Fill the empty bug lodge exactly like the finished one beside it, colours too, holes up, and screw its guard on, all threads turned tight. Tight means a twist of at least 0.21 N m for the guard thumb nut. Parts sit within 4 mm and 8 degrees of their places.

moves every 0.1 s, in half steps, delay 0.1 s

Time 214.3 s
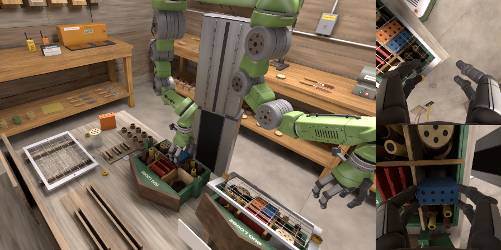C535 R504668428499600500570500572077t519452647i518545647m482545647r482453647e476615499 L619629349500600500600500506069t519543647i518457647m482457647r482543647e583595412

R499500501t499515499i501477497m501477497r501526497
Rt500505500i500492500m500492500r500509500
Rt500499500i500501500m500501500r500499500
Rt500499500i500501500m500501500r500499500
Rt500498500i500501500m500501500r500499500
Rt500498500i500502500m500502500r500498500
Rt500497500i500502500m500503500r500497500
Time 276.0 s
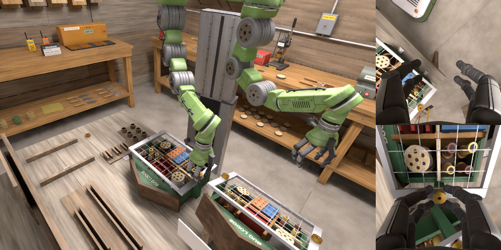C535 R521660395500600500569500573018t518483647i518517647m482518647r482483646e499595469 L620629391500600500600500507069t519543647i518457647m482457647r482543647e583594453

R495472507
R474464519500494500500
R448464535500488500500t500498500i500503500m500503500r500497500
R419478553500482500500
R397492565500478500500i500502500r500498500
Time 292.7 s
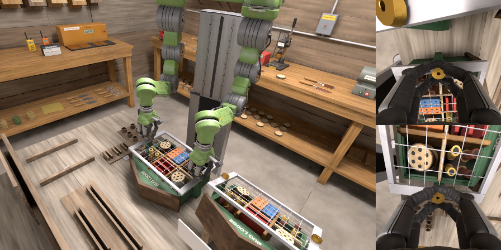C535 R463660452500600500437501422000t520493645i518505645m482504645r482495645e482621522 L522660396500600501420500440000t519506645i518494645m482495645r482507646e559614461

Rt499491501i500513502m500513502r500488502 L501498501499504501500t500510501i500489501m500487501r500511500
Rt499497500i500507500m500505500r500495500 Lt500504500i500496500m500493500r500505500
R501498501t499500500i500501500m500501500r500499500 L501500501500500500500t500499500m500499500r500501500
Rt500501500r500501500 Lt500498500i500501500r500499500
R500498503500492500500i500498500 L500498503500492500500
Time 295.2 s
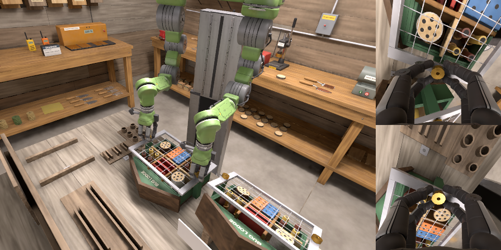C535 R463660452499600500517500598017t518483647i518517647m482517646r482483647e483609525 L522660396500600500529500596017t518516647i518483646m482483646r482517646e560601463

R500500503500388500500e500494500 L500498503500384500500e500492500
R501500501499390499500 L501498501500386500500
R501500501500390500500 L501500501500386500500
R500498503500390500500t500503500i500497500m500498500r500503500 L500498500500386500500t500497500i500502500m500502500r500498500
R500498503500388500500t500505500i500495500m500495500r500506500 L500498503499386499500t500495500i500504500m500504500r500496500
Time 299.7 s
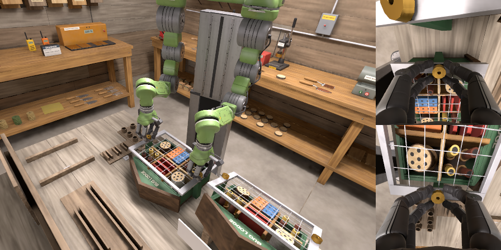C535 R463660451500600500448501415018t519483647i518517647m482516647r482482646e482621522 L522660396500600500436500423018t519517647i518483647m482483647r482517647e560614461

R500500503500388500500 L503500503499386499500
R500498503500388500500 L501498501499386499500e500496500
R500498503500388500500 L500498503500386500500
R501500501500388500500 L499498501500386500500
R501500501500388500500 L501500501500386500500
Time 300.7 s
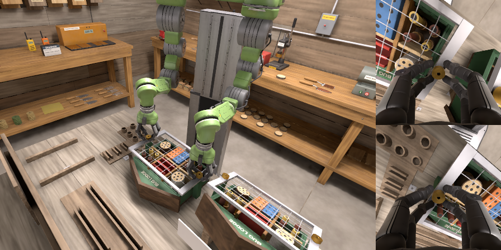C535 R463660452500600500600500494017t519484647i518517647m482516647r482483646e482615524 L522660396500600500599500483018t518517647i518483647m482484647r482517647e560607462

R501500501500388500500 L501498501500386500500
R501500501500388500500 L501498501500386500500
R499498501499388501500 L500500503499386501500
R500498503500388500500e501494504 L500498503499388501500e501492501
R501498501500388500500 L500500503500386500500
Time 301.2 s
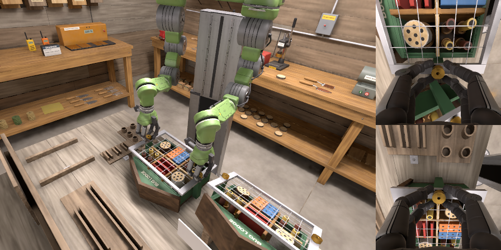C535 R463660451500600500557500582017t519484647i518517647m482516647r482483646e482611525 L522660396500600500564500577018t518517647i518483647m482484647r482517647e560602463

R501500501500388500500 L500498500500386500500
R501500501500388500500 L501498501500386500500
R500498503500388500500 L503498503500386500500
R500498503499390501500 L501500501499386501500
R501498501499388499500 L500498503499386501500
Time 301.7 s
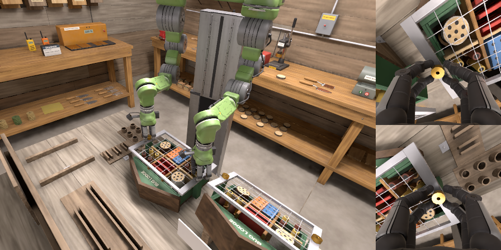C535 R463660452500600500459500591017t519484647i518517647m482516647r482483646e483608525 L522660396500600500465500594018t518517647i518483647m482484647r482517647e560598463

R501498501499388499500t500503500i500497500m500497500r500502500e499494499 L500498503500386500500t500497500i500503500m500503500r500496500e500490500
R500500503500388500500t500505500i500495500m500495500r500504500 L500498500500386500500t500495500i500505500m500505500r500494500
R499500501500396500500t500505500i500495500m500495500r500504500 L501500501500394500500t500495500i500505500m500505500
R500498500500434500500t500505500i500495500m500495500r500505500 L501498501500434500500t500495500i500505500m500505500r500494500
Rt500505500i500495500m500495500r500505500 L500498503500474500500t500495500i500505500m500505500r500494500
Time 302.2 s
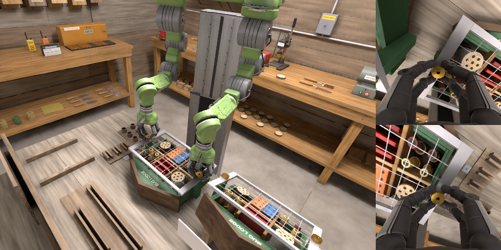C535 R462660452500600500402500517008t519489647i518513647m482512647r482487646e483605525 L522660396500600500402500522008t518512647i518488647m482488647r482512647e560595463

Rt500505500i500495500m500495500r500505500 Lt500499500i500505500m500505500r500494500
Rt500505500i500495500m500499500r500500499 L501500501i500501500m500506500r500495500
R500500503500508500500t500501499i500499499m500498499r500502499 L501500501500508500500t500496498i500505498m500504498r500496498
R500500503500546500500t499504498i500494497m500492497r500507497 L501500501500548500500t500491496i500510495m500508495r500491495
R501500501500586500500t499506496i500491495m500489495r500511496 L501500501500590500500i500510495m500508495
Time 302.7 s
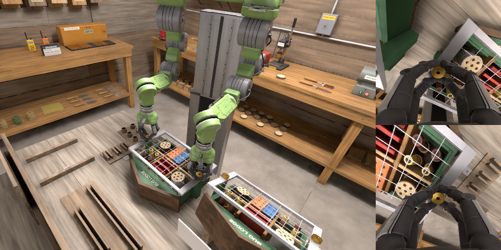C535 R463660452500600500402500519000t519493647i518508647m482509647r482489646e483605525 L522660396500600500403500523004t519510647i518490647m482493647r482507647e560594463

R501498501499608501500i500491496m500489495r500511496 L500498503500610500500i500511495m500508496r500490495
R501498501499612501500t500507496i500490495m500490495r500509496 L500498503500614500500t500493497i500512495m500509496r500489495
R500498500500612500500t500508497i500489496m500489495r500510496e500494500 L500498503500614500500t500492497i500513494m500511495r500488494e500524500
R500496500500612500500t500507497i500491496m500489495 L500498503500614500500
R500496500500614500500 L500496503500614500500i500513494r500488494
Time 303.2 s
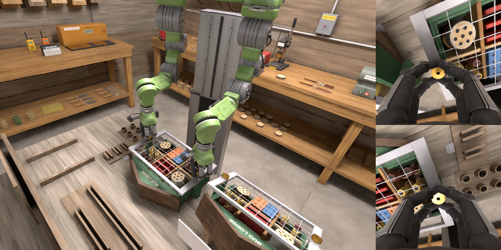C535 R463660452500600500461500592000t519497645i518504645m482505645r482495645e483607526 L522660396500600500467500594000t519505645i518492646m482494646r482505646e560598463

R500496500499614501500i500491496r500509496 L500496503500616500500t499494498m500512495
R500496500499612501500 L500498503500614500500
R500496500500612500500 L500498503500614500500r500487494
R500496500500612500500 L500496503501614501500i500514494
R500496500500612500500 L500498503501616501500m500512494
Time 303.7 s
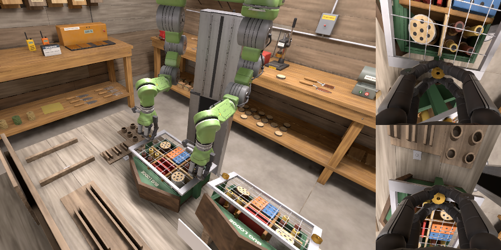C535 R463660452500600500559500580000t519497645i518503645m482504645r482496645e483610525 L522660396500600500565500576000t519504645i518492646m482494646r482506646e560602463

R500496500500612500500 L498498504500616500500
R499496501500614500500 L500496506500614500500
R499496501499614501500 L500498506500614500500
R500496500499612501500e500506497 L500498506500616500500e497520497
R500496500500612500500 L500498506500614500500
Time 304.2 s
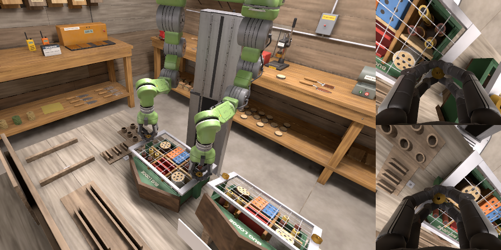C535 R463660452500600500599500490000t519497645i518504645m482504645r482497645e482615524 L522660396500600500598500480000t519504645i518492646m482494646r482506646e560605462

R499496501500612500500 L501498504500614500500
R499496501500614500500 L501498504500614500500
R499496501499612501500 L501498504500614500500
R499496501499612501500 L501496504499614499500
R499496501500612500500 L501496504499616499500
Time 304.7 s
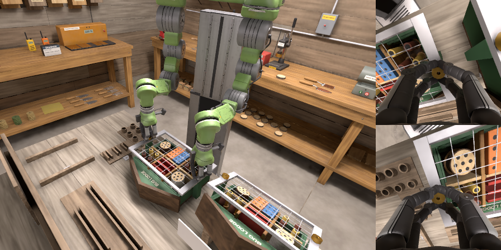C535 R463660452500600501542500409000t519497645i518503645m482504645r482496645e482617524 L522660396500600500532500405000t519504645i518492646m482494646r482506646e560610462

R499496501500612500500 L501498504500614500500
R499496501500614500500t499506497 L503498503500614500500
R500496503499612501500t499502499i500497498m500495498r500503498 L501496504500614500500t499498498i500508496m500506497r500492496
R500496503499604501500t499493500i500506500m500505500r500494500 L500496503500608500500t499506500i500498499m500497500r500502499
R501496501500566500500t499488502i500513502m500512502r500488502 L500498503500568500500t499511501i500492500m500490501r500509500
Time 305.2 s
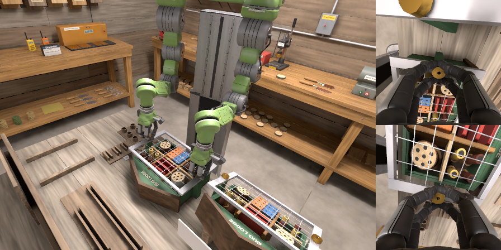C535 R463660452500600500445500417000t519496645i518503645m482504645r482495645e482621523 L522660396500600500434500425000t519506645i518493646m482494646r482507647e560613461

R501496501500526500500t499488501i500514502m500513501r500488502 Lt499511501i500490501m500490501r500510500
Rt500491501i500511502m500511501r500489502 Lt500510501m500491501r500509500
Rt500497500i500504500m500504500r500493501 L501498501500500500500t500504500m500496500r500504500
Rr500499500 Lt500500501i500499500
R500500503500492500500t500501500i500499500m500499500 L500498500500492500500t500498500
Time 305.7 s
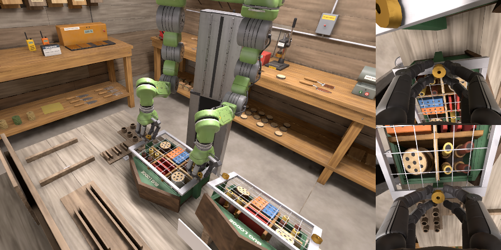C535 R463660452500600500429500430019t519482647i518517647m482518646r482481647e482622522 L522660396500600500420500440019t518518646i518483647m482484646r482517646e560614461

R500500503500454500500 L500500500500454500500
R501500501500414500500 L500500503500412500500e500498500
R501498501500392500500r500501500 L501498504500390500500
R500498503500388500500 L501498501499386499500
R501500501500388500500 L501498501499386499500
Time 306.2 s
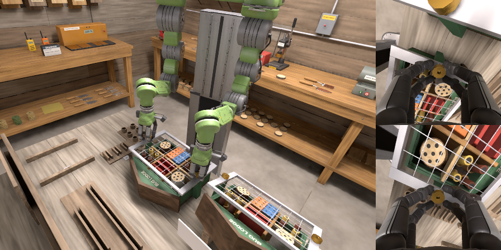C535 R463660452500600500485500401017t519483646i518517647m482517646r482483647e482620523 L522660396500600500472500404017t518517646i518483647m482484646r482517646e560613461

R501500501500388500500 L500498503500386500500
R501498501500386500500 L501500501500386500500
R499498501500386500500 L501500501500386500500
R501500501500388500500 L501498501499386501500
R501498501500388500500 L501498501499386501500
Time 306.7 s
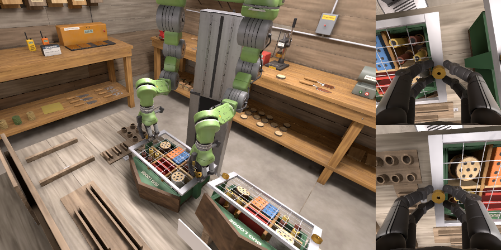C535 R463660452500600501577500437017t519483646i518517647m482517646r482483647e482617523 L522660396500600500569500428017t518517646i518483647m482483646r482517646e560609462

R501498501500388500500 L500498503500386500500
R500498503500388500500 L500498503500386500500
R500500503500388500500 L501500501500386500500e500494500
R501500501500388500500 L501500501500386500500
R501498501500388500500 L500498500500386500500
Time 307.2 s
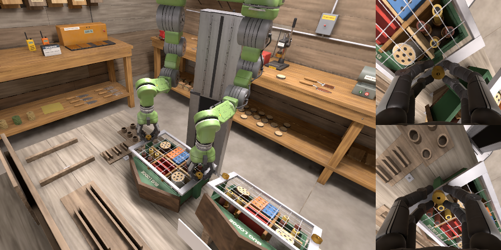C535 R463660452500600501594500534017t519483646i518517647m482517646r482483647e482613524 L522660396500600500597500524017t518517646i518483647m482483646r482517646e560605462

R501498501500388500500 L501498501500386500500
R500498503499388499500 L500498503499386501500
R500500503499388499500 L500498503499386501500
R500500503499388501500 L503500503500386500500
R501498501499388501500 L501498501500388500500
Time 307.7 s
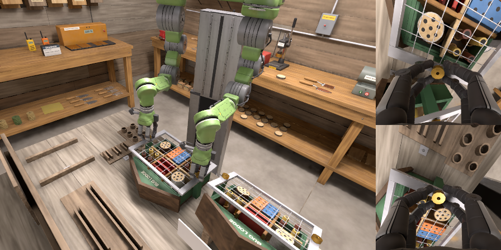C535 R463660452500600500519500598017t519483646i518517647m482517646r482483647e483609525 L522660396500600500527500596017t518517646i518483647m482483646r482517646e560601463

R501498501500388500500 L501498501500386500500
R501498501500386500500 L500498503500386500500
R500500503500388500500e501494501 L500500503500386500500e500492500
R500500503500388500500t500503500i500497500m500498500r500503500 L501500501500386500500t500498500i500503500m500502500r500498500
R501498501500388500500t500505500i500495500m500495500r500505500 L501498501500386500500t500495500i500505500m500504500r500496500
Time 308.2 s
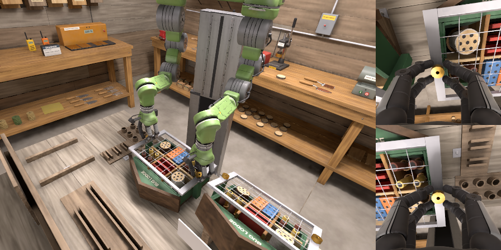C535 R463660452500600500425500567017t519483646i518516647m482517646r482483647e483606526 L522660396500600500430500572017t518516646i518483647m482484646r482517646e560597463

R501498501499396499500t500505500i500495500r500505500 L501498501499394499500i500505500
R501500501499434499500t500505500i500495500m500495500r500505500 L500500503499432499500t500495500i500505500m500504500r500496500
R500500503500474500500t500505500i500495500m500495500r500505500 Lt500495500i500505500m500504500r500496500
Rt500505500i500495500m500495500r500505500 L501498501t500501500i500505500m500504500r500496500
Rt500503500i500494500m500495500r500500499 Li500500499m500504500r500496500
